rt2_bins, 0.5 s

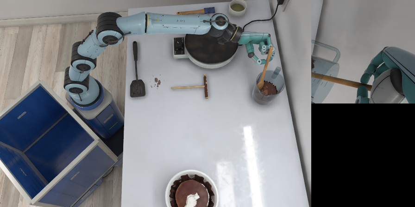R 819 -723 1112, -29 -90 -33, 95 -31 0, 0, tips 21 42 128, 22 67 131, 8 54 75, -12 51 67, -26 50 61. Camera 111 -906 2212, 22 33 -92, 70 -71 -9

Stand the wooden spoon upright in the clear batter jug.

0 129 130 117 128 128 128 255 129 128 128 128 128 128 128 128 128 128 128 128 128 128 128
